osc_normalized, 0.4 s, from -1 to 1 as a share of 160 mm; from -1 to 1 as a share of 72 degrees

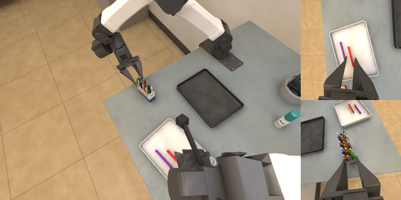R 430 -362 55, 5 73 -69, 100 -7 0, 29. L 475 -63 84, 10 -38 -92, -92 31 -23, 22. Camera 555 2 604, -18 -44 -88, -82 56 -11

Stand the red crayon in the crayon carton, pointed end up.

[0.000, 0.000, 0.000, 0.000, 0.000, 0.000, 0.25, 0.063, 0.217, -0.209, 0.032, 0.185, 0.200, 0.41]
